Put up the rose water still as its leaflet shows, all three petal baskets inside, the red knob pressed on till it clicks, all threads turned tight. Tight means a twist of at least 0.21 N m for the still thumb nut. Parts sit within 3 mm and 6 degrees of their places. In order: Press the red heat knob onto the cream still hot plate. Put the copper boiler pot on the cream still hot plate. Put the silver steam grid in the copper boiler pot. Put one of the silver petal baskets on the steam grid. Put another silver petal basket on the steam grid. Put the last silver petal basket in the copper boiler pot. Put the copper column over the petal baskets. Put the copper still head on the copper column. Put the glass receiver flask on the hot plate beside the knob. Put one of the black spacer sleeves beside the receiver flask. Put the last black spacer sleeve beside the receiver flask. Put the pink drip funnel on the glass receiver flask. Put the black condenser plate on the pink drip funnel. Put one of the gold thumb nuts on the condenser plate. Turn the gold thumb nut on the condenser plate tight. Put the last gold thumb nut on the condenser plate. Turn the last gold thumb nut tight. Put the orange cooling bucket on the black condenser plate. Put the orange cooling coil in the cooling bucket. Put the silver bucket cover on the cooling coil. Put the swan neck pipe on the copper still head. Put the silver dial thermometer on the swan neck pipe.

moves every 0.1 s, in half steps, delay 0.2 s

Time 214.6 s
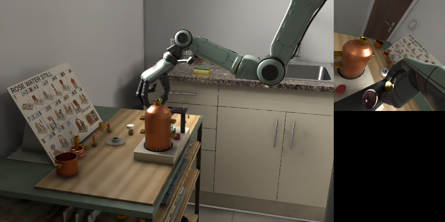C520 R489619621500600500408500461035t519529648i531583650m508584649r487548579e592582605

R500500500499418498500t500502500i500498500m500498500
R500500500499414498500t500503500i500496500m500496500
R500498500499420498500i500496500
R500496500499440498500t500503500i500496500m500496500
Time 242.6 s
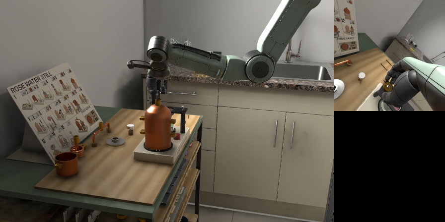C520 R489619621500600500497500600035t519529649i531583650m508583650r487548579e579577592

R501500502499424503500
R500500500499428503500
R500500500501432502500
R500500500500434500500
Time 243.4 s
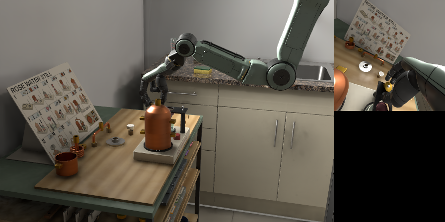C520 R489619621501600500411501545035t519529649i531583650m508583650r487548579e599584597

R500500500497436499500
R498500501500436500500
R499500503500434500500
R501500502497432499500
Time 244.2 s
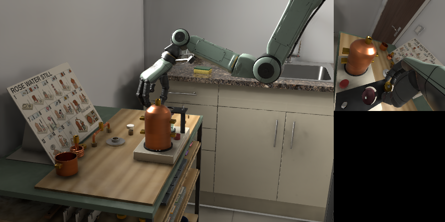C520 R489619621500600500414500448035t519529649i531583650m508583650r487548579e589580607

R500498500499414498500t500506500i499494500m500495500
R500498500499420498500i500494500m500495500
R500498500499440498500t500505500i500495500m500495500
R500498500499464498500t500502499i500499499m500499499
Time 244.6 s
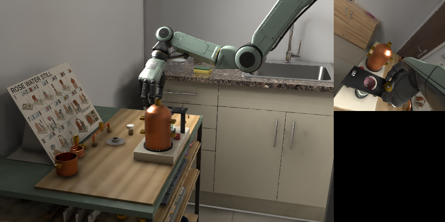C520 R489619621499600501461500408029t519532649i531580650m508581650r487548580e574572615

Rt501507498i499496499m500498499r500500498
R502500499500504500500t501512496i499494498m500496498r500500496
R502500499500520500500t501514496i499493498m500495498
R500500500500538500500t501514496i499492498m500495498r500500496
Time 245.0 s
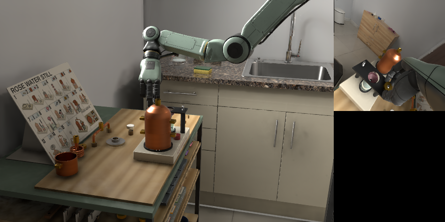C520 R489619621500600500491500400023t520535648i531577650m508577649r487548579e565565618

R499500498500564500500t502512497i499493498r500500497
R499498498500582500500t502509498i499495498m500497499r500500497
R500498500500586500500t502511497i499494498r500500497
R500500500500582500500t502513497i499493498m500496499r500501497
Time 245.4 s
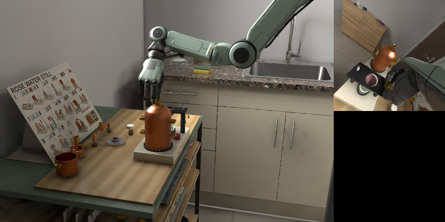C520 R489619621500600500461500408020t519536648i531576650m508576648r487549574e573571616

R500500500501578502500r500501497
R500500500503574501500r500501497
R499500498503570501500
R499500498500568500500m500495498r500501498
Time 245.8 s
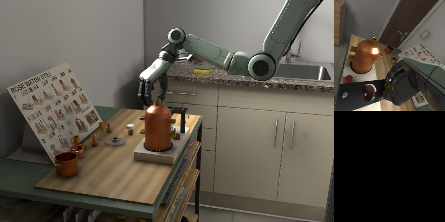C520 R489619621501600499419500442020t519536648i531576649m508576649r487549571e589580608

R500500500500566500500
R500500500500564500500
R500500500501562502500t503513496r499501499
R500500500503562501500
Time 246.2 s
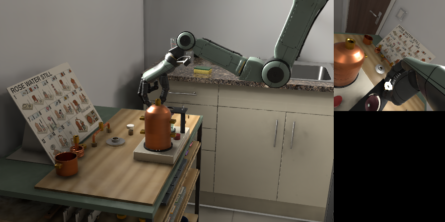C520 R489619621501600499400500492020t519536648i531576650m508576649r487550568e598584601

R498498501502562499500
R498500501500564500500
R498500501500566500500
R498498501500566500500
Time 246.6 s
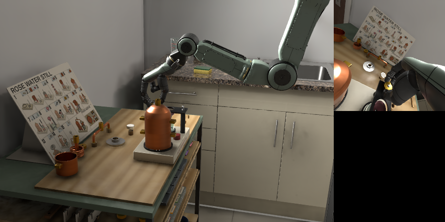C520 R489619621500600500410500544020t520536648i531576650m508576649r486551567e600584597

R498498501500568500500
R498500501499572498500
R499500503501576497500
R501498502501580497500m500496499
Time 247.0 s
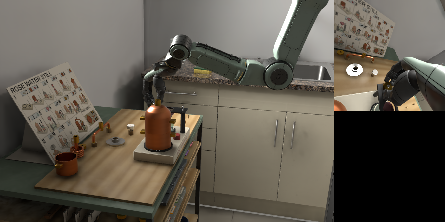C520 R489619621499600500444500583020t520536648i531576650m508575649r486551567e594583594

R500498500499570498500t501506498i499497499m500498499
R501498502499550498500t499500500i500501500m500501500
R501498502499528498500t500499500
Ri500501500m500501500
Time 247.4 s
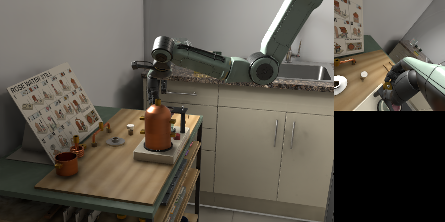C520 R489619621499600500496500600020t519536648i531575650m508575649r486551567e580578592

R503498501499502498500t501500500i500501500m500501500
R500500500t501499500i500502500m500502500
Rt501496500i500504500m500504500
hold
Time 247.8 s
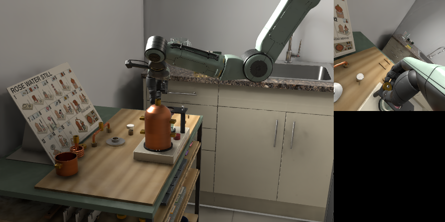C520 R489619621500600500509500600024t519533648i531577650m508577649r486551567e576576592

Ri500503500m500503500r500499501
Rt500499500i500502500m500502501r500498506
R500500500500490500500i500502500m500502501r500499507
R500502500500476500500m500502501r500500508
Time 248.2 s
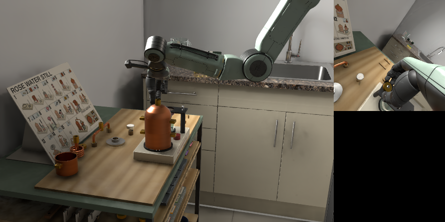C520 R489619621500600500509500600032t520530648i531581650m508580649r486551567e575575592

R503504501500454500500r501499507
R503502501500434500500
R503500501500424500500
R502500499499424503500r500500501
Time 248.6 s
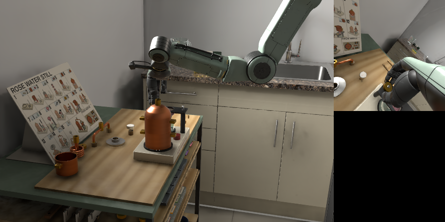C520 R489619621500600500490500599034t520529648i531583650m508582650r486550576e581578592

R500500500499426503500
R500500500501430502500r500500501
R500500500500434500500
R500500500498436501500
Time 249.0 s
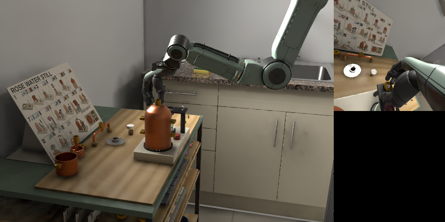C520 R489619621500600500438500578034t520529648i531583650m508583650r487549579e594583595

R501500502499436503500t500501500i499499500m500498500
R501500502499436503500t500504500i499495500m500495500
R500500500498436501500t500508500i500492500m500491500
R500500500498438501500t499510500i500490500m500495500
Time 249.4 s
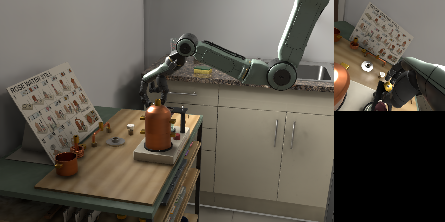C520 R489619621500600500408500539034t520530648i531583650m508583650r487549580e600584597

R498500501500446500500t499503500i500495500m500495500
R500500500500458500500i499499499m500498499
R500502500498476501500t500513496i499494498m500493497r500500498
Rt502525492i498489496m499489495r500500496
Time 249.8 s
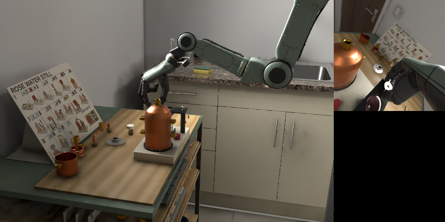C520 R489619621500600500400500498022t520535649i531576650m508576650r487549580e598584601

R500500500499500498500t502526491i498488496m499489495
R500500500500504500500i498488496m499489495r500500496
R499500498500512500500t502526491i498486496m500487495r500500497
R500500500500522500500t502528490i498485496m500486495r500500497
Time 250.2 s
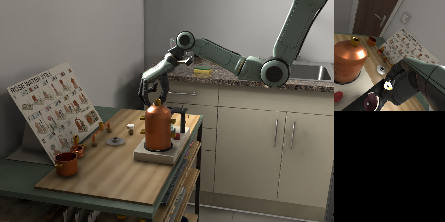C520 R489619621500600500401500483019t520537648i531576650m508574649r487549577e596583602

R498500501500538500500i498485495r500500497
R500500500500554500500m499486494r500501497
R500500500500562500500r500501497
R500500500500564500500
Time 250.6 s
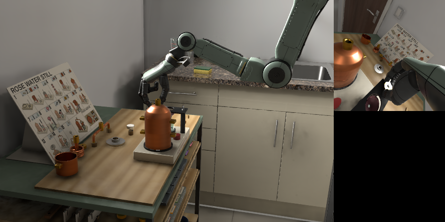C520 R489619621500600500400500496018t520537648i531575650m508574650r487549573e598584600

R500500500502564499500t504529489r500501497
R500500500502564499500
R500500500500564500500
R501500502500566500500r499501499
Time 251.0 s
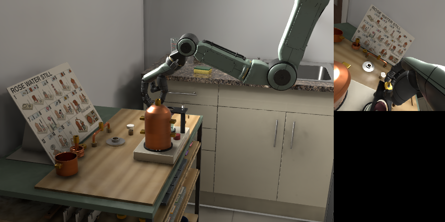C520 R489619621500600500412500547018t518537648i532574650m507574650r487550569e600584597

R501500502500570500500
R501500502502572499500t507528490
R501500502501566497500
R501500502499548498500
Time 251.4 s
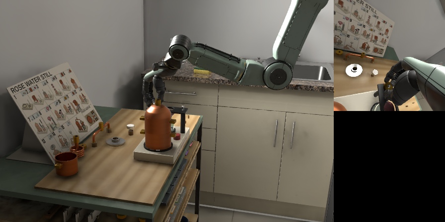C520 R489619621499600500445500584017t516537648i532574650m507574650r486551567e593583594

R501500502500530500500t511527491i496487496
hold
Rt514527491i497488496
hold
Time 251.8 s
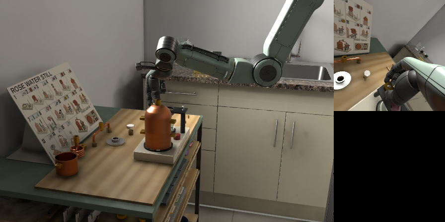C520 R489619621500600500480500598017t513537648i532573649m508575650r486551567e584579592

Rt515526491m500486495
R501500502t510517495i498492497m500491496
Rt502504499i499498499m500498499
Rt499500500i500501500m499500500
Rt499500500i500501500m499501500
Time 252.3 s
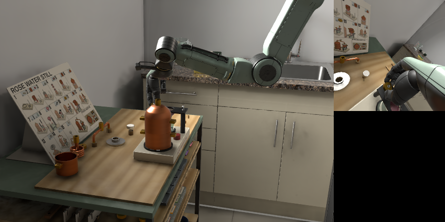C520 R489619621500600500480499598018t514537648i531574650m508575650r486551567e584579592

Rt500500499i500501500m500501500
Rt501500500i500501500m500502500
Rt501497500i500504500m500504500
Rt503493500i499508500m500508500r500498504
Rt505492501m500508500r501497507
